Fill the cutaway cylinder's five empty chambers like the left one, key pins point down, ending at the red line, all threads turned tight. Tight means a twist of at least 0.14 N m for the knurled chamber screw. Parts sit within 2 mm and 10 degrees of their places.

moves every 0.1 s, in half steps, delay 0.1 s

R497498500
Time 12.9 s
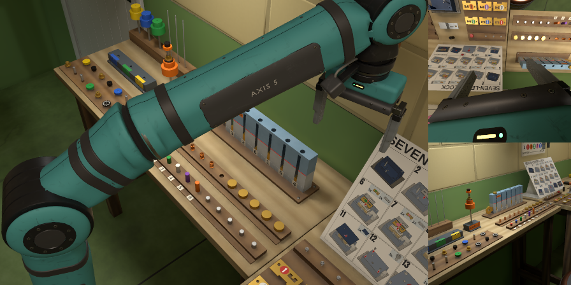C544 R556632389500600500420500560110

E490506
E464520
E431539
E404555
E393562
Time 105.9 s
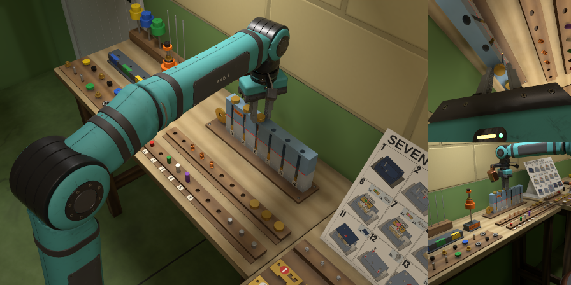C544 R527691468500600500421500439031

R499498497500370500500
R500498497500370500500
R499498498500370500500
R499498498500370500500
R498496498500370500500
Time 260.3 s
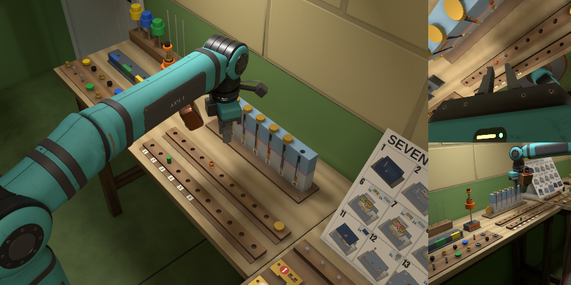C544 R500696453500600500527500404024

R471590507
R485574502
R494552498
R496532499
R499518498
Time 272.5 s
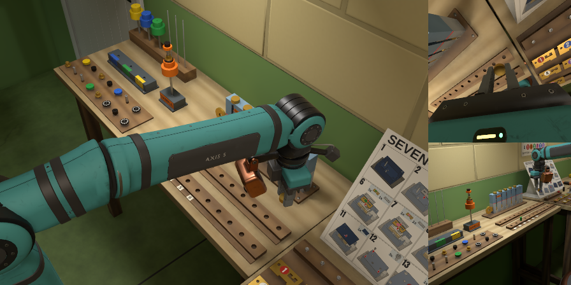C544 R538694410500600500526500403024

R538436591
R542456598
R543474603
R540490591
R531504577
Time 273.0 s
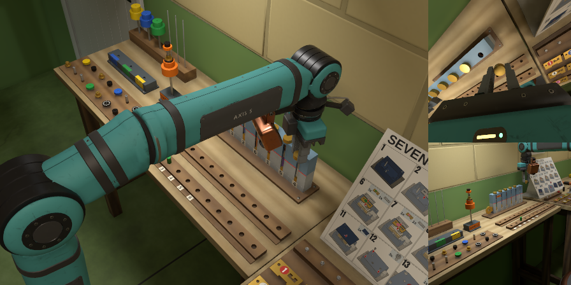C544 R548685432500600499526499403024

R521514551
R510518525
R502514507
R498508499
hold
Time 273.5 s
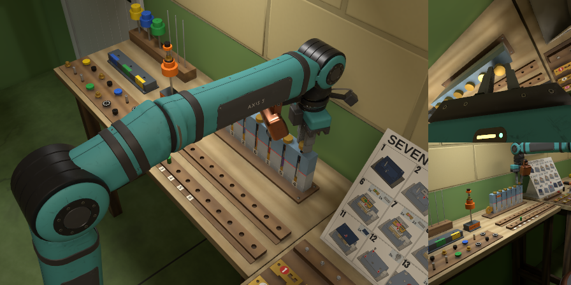C544 R551689439500600500526500403024

hold
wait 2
R496500499
R498502499
R498506499
R498508499
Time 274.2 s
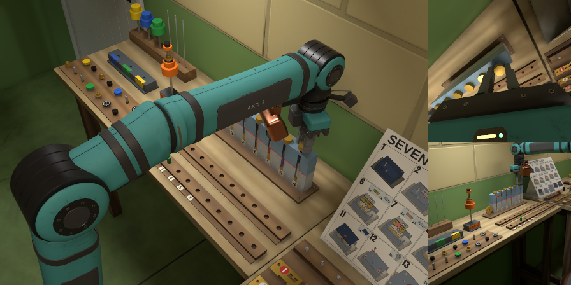C544 R551690439500600500526500403024

R496510499
R496508499
hold
R498502499
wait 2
R498502499500538500500
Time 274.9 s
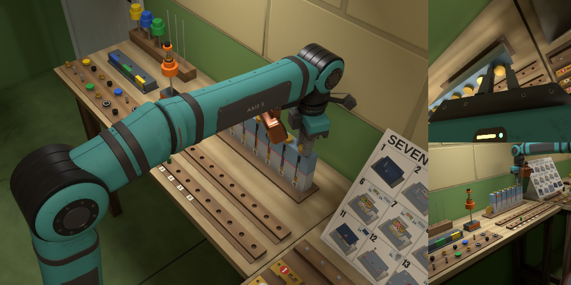C544 R551691439500600500526500403024

R498500499500578500500
R498500500500606500500
R498500500500612500500
R498500500500612500500
R498500501500612500500
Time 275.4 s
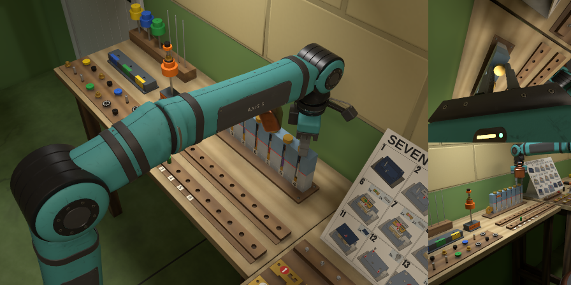C544 R551691439500600500455500411024

R497500499500612500500
R497498500500612500500
R497498500500614500500
R497500501500604500500
R498498499500558500500
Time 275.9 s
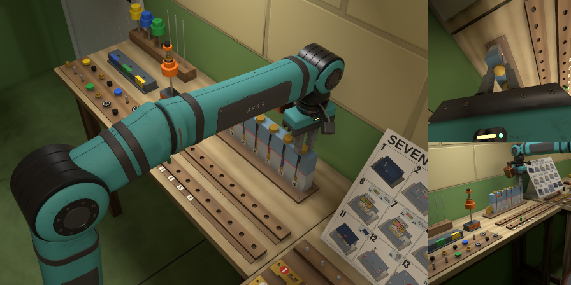C544 R550691439500600500402500478024

R498498500500506500500
R498498500500472500500
R498498500500460500500
R498498500500458500500
R498500499500454500510
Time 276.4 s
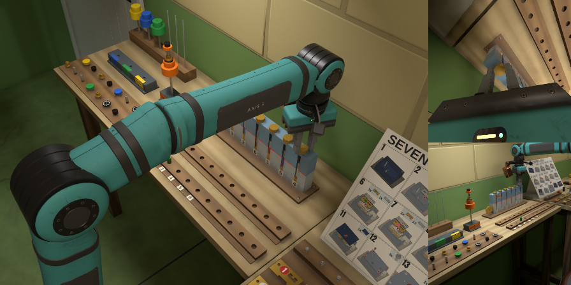C544 R550691439500600500406500467024

R498500499500430500507
R498498499500402500500
R498496499500384500500
R497496500500378500500
R497498500500378500500
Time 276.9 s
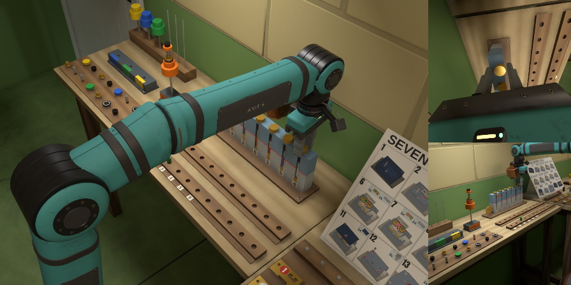C544 R551691439500600500453500412031

R497498499500376500500
R498498499500376500500
R498496500500392500500
R498496500500464500500
R498498499500546500485
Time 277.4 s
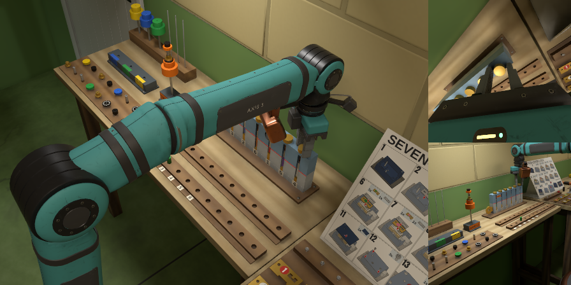C544 R551691439500600500533500406031

R498498499500604500500
R498498500500622500500
R498498500500624500500
R498498500500624500500
R497498499500624500490
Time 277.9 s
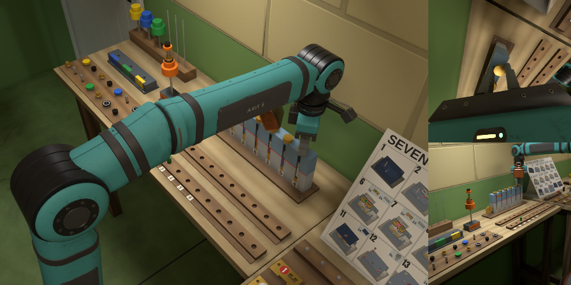C544 R551691439500600500455500411024

R497498499500618500500
R497498500500594500500
R497498500500566500500
R497498501500548500500
R498498499500542500500
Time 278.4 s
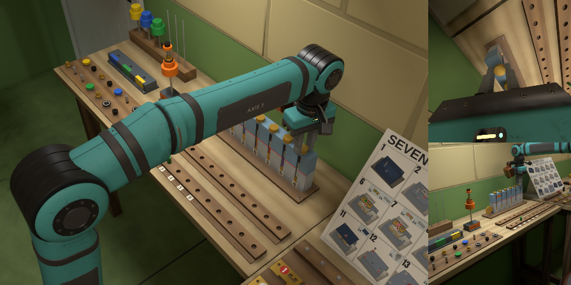C544 R550691439500600500406500466024

R498498499500540500500
R498498500500530500500
R498498500500482500500
R498498500500428500510
R498498500500390500507
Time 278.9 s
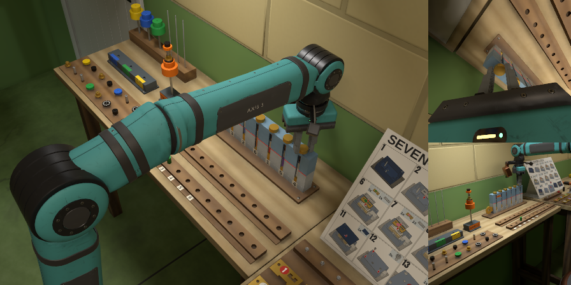C544 R550691439500600500402500478024

R498498499500378500500
R498498499500376500500
R498496499500376500500
R497496500500378500500
R497496499500378500500
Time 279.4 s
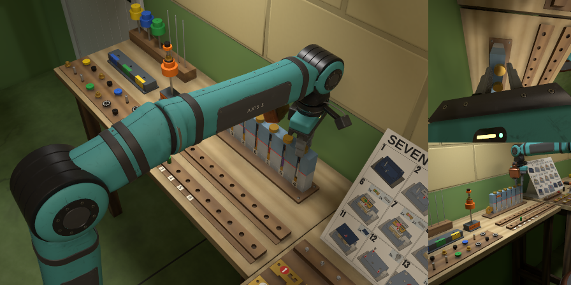C544 R551691439500600500471500404031

R498498501500378500500
R498498500500390500500
R498498500498464500500
R498498499498546499485
R498498499500604500500
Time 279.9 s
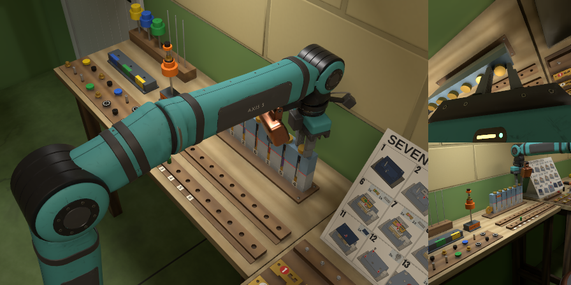C544 R551691439500600500521500402024

R498498500500622500500
R498498500500624500500
R498498500500624500500
R498498501502624499500
R497498499502618499500
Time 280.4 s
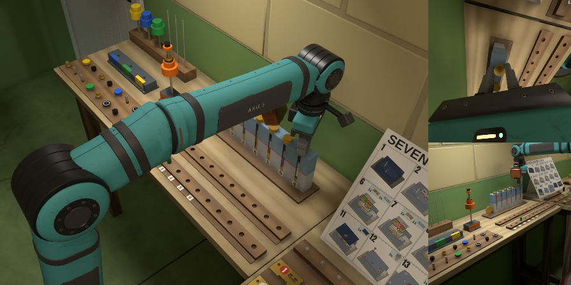C544 R551691439500600500431500428024

R497498500500594500500
R497498500500566500500
R497498501500548500500
R497498501501542498500
R497498501501540498500
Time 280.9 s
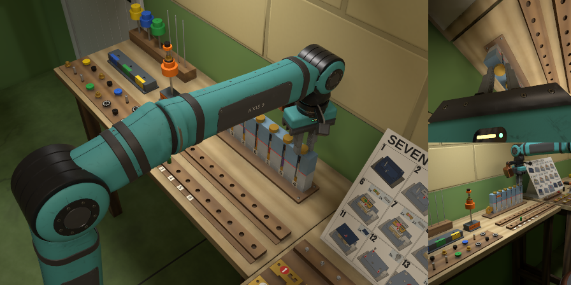C544 R550691438500600500403500476024

R498498501500530500500
R498498500500482500500
R498498500500428500510
R498498500500388500507
R497498501500378500500
